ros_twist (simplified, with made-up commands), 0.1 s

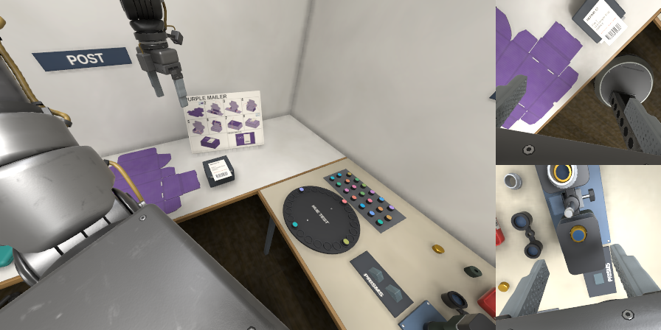R 395 -338 1055, 0 0 -100, -87 48 0, 70. L 371 529 1269, 0 0 -100, 0 -100 0, 110. Base. Head 37 44. Camera 115 50 1464, 58 43 -69, 60 -80 0

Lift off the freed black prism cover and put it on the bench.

right_twist: {linear: {x: 0.000, y: 0.013, z: -0.151}, angular: {x: 0.00, y: 0.00, z: 0.00}}
right_gripper: {position: 0.070}
left_twist: {linear: {x: 0.000, y: 0.000, z: 0.000}, angular: {x: 0.00, y: 0.00, z: 0.00}}
left_gripper: {position: 0.110}
cmd_vel: {linear: {x: 0.000, y: 0.000}, angular: {z: 0.00}}
head: {pan: 0.00, tilt: 0.00}
